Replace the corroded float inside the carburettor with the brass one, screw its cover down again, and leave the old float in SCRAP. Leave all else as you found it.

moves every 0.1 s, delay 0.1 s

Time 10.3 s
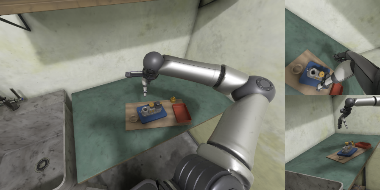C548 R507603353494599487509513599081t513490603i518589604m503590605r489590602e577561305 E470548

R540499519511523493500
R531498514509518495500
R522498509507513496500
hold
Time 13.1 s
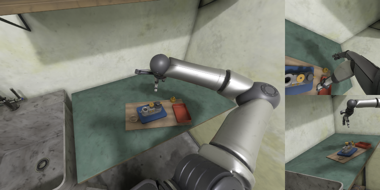C548 R520602360500600500534500594081t513489603i520589604m505590605r491534558e580564303 E470548

R499501499t500504501i500494501m500496500
R496507497t500512501i500485501m500488500
R493516494m500488500
R488531490t500511500i500496500m500489500
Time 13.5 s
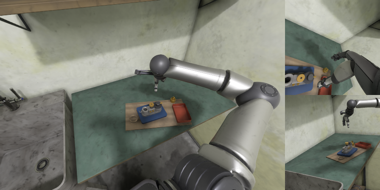C548 R520604359500600500534500594066t513499605i520576605m505580605r491534556e580564303 E470548

R484545486t500504500i500498500m500495500e495509507
R482555484t500504500i500497500m500498500e491509510
R482559484t500514500i500491500m500494500r500500498
R487551488t500504500i500499500m500498500r500500499
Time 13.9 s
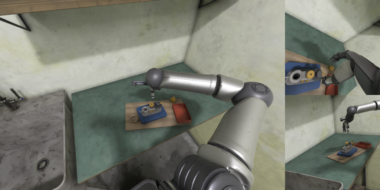C548 R515618355500600500534500594053t513507605i520572605m505574605r491534555e578566306 E470548

R492539492t500498500
R496524496m500502500r500500501
hold
hold
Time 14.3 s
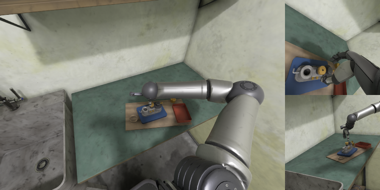C548 R513629353500600500534500594055t513506605i520573605m505573605r491534555e575567308 E470548

hold
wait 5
R500505499t500505500i500492500m500492500
R501511499i500490500m500490500
R501516499t500505500i500496500m500495500
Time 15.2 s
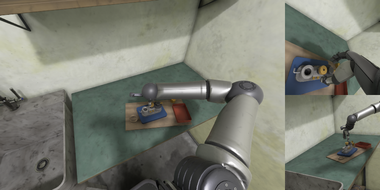C548 R513629353500600500534500594049t513508605i520569606m505569605r491534555e575567308 E470548

R500517499t500504500i500496500m500496500
R499516499t500504500
R499514499t500504500
R499510499i500498500m500498500
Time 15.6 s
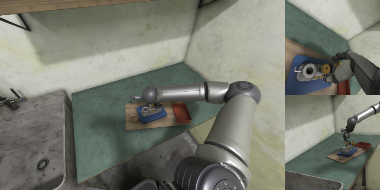C548 R513635353500600500534500594038t513513605i520563606m505564605r491534555e574568309 E470548

Rt501511498i500494499m500494498r500500498
Rt500501500i501500500m500500499r501500500
Ri500502500m500502500r500500501
Rr500500501
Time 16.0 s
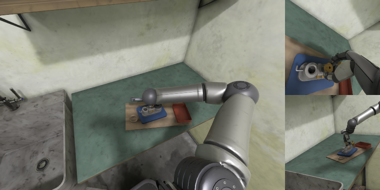C548 R513637353500600500534500594030t513518604i520561605m505561604r492534555e574568309 E470548

hold
Rt500504500i500495500m500497500
Rt500506500i500490500m500490500
Rt500506500i500495500
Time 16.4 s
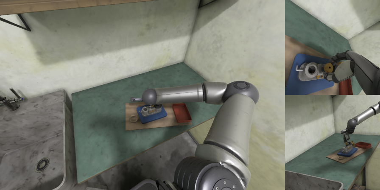C548 R513637353500600500534500594028t513519605i520558606m505559605r492534556e574568309 E470548

Rt500505500i500494500m500495500
R499499499500499500500t500501500i500498500m500500499
R499499499500498500500t500510497i499494498m500496498r500500499
R499500499500496500500t501519494i499490497m499491497r500500497
R499499499500491500500
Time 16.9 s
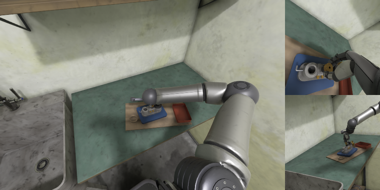C548 R513637353500600500533500594022t513522604i520556606m505556605r492534555e574568309 E470548

R500499499500485500500i499489497m500491497r500500497
R500499499500474500500
R500499499500462500500i498490497r500500498
R499499499500448500500r500500498
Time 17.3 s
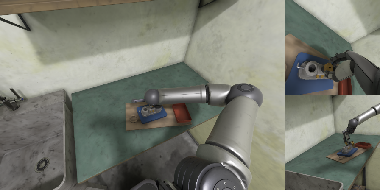C548 R514637353500600500517500599020t513522604i521555605m505555605r492534552e579571305 E470548

R499499499500438500500
R500499499501434500500t502520494i498489497m499491497r500500498
R500499499501434501500t502522493i498487496m499489496r500501498
R500499499501436501500t503524491i498486495m500488495
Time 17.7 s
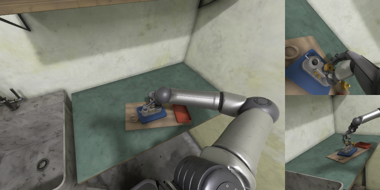C548 R513637353501600498457502590020t513523604i520555606m505555605r492534549e588577295 E470548

R500499499501438501500r500501499
R500499499501438501500i497485495r500501499
R499499499500437501500
R499499499500434501500
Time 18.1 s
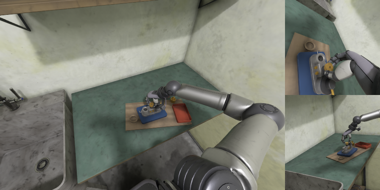C548 R514637353502600500411502545020t513524604i521556606m506556605r492535548e587576296 E470548

R499499499499430501500e467483536
R499499499499425502500
R499499499499421502500
R499499498499418502500
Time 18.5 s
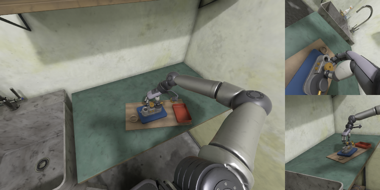C548 R514637353502600501403502475020t513524604i520556606m506556605r492535547e577571308 E470548

R499499498499417501500
R499499498499417500500
R499499498498417499500
R499499498498417499500
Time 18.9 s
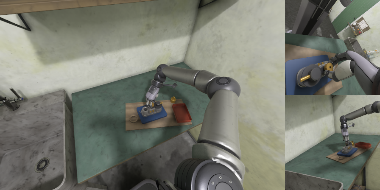C548 R514637353500600502455501411020t513524604i520556606m506556605r492535547e558569318 E470548

R499499498499420499500
R500499498499431499500t503519494i498487496m499489496r500501499e470497508
R500499499499446499500t503522492m499488495
R500499499499466500500t503524491i498486495
